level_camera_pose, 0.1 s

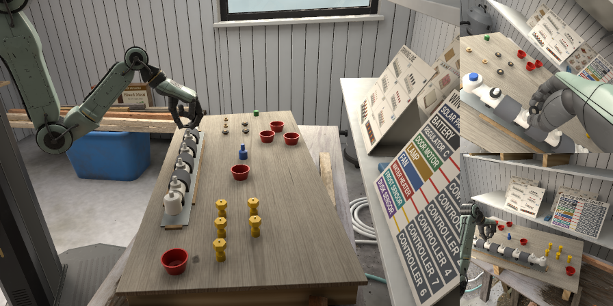R -174 425 1111, 0 100 0, 100 0 0, 20, tips 19 35 149, 32 73 151, 8 75 150, -13 50 72. Base. Camera 1264, -3 44 90, 100 7 0
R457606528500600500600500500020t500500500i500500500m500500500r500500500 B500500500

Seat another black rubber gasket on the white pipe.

R457609528500600500600500500005t501508498i499495499m500497499
